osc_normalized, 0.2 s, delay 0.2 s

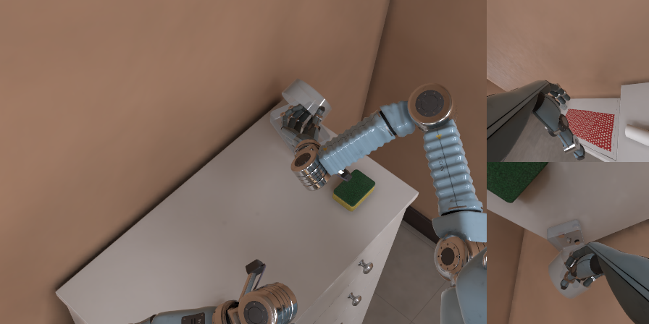R 285 -670 144, -51 -81 29, 39 -52 -76, 3, tips 16 75 125, 25 94 126, 6 94 126, -11 90 122, -28 95 105. L 620 -4 348, 0 0 -100, -100 0 0, 108, tips 16 -23 126, 25 -155 127, 6 -155 127, -11 -156 122, -28 -156 103. Camera 526 441 1526, -3 -57 -82, -100 3 2

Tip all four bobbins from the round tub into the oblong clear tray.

[-0.001, 0.002, -0.005, -0.001, 0.014, -0.001, 1.00, 0.000, 0.000, 0.000, 0.000, 0.000, 0.000, 0.000, 0.000, 0.000, 0.000, 0.000, 0.000, 0.000, 0.000, 0.000, 0.000, 0.000, 0.000, 0.000, 0.000, 0.000, -1.00, 0.000, 0.000, 0.000, 0.000, 0.000, 0.000, 0.000, 0.000, 0.000, 0.000, 0.000, 0.000, 0.000, 0.000, 0.000]
